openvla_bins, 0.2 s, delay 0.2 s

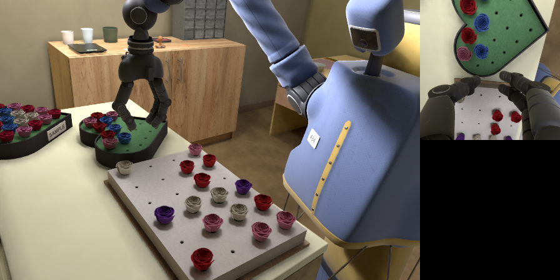R -176 -50 865, -7 89 46, 79 -23 57, 37, tips 0 -30 177, 15 28 178, -15 29 178. Base. Camera 1256, 8 -89 -44

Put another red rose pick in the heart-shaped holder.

155 141 109 128 128 128 60 128 128 128 128 128 128 128 128 128 128 128 128
